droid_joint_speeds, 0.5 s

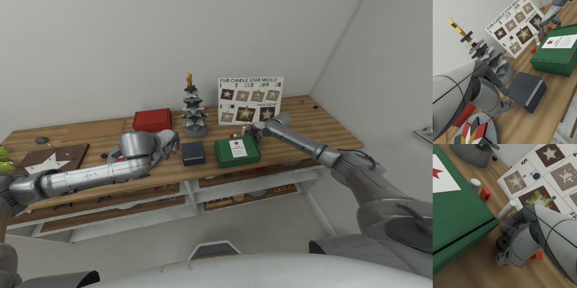R joints 36 46 -47 80 55 -43 7, 721 -318 18, 0 0 -100, 89 46 0, 49, tips 13 18 134, 25 83 135, 7 83 135, -11 84 131. L joints 42 57 -66 133 19 -65 65, 552 129 176, 13 -6 -99, -89 43 -14, 5, tips 16 -36 134, 17 -66 136, 7 -47 81, -11 -43 71. Torso joints 843. Base. Head -6 50. Camera 133 -9 697, 64 -7 -77, -11 -99 0

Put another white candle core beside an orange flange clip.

[0.27, 0.08, 0.07, 0.09, 0.15, -0.31, 0.06, 0.54, 0.000, 0.003, 0.000, 0.000, -0.003, 0.000, 0.000, 0.000, 0.000, 0.000, -0.003, 0.000, 0.00, 0.00, 0.00, -0.01, 0.00, 0.01, 0.00, 0.96, 0.000, 0.000, 0.000, 0.000, 0.000, 0.000, 0.000, 0.000, 0.000, 0.000, 0.000, 0.000, 0.000, 0.000, 0.000, 0.000, 0.00, 0.00]
